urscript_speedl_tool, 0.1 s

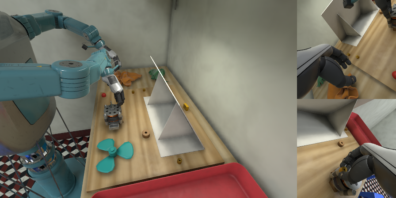R -144 434 560, 0 100 0, 55 0 -84, 11, tips 15 32 124, 24 57 126, 6 58 125. L -223 380 828, 0 100 0, -98 0 20, 32, tips 15 -23 124, 24 -71 125, 6 -70 125. Base. Camera 547, 0 60 80, 100 -1 0

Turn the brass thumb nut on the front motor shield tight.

speedl(in_tool([0.002, 0.005, 0.003, -0.02, 0.00, -0.94]), a=5) # right
rq_move(220) # right
set_thumb([0.001, -0.020, 0.003]) # right
set_index([0.002, 0.011, -0.002]) # right
set_middle([0.001, 0.021, 0.004]) # right
speedl(in_tool([0.000, 0.000, 0.000, 0.00, 0.00, 0.00]), a=5) # left
rq_move(169) # left
set_thumb([0.000, 0.000, 0.000]) # left
set_index([0.000, 0.000, 0.000]) # left
set_middle([0.000, 0.000, 0.000]) # left
set_base([0.000, 0.000, 0.00])
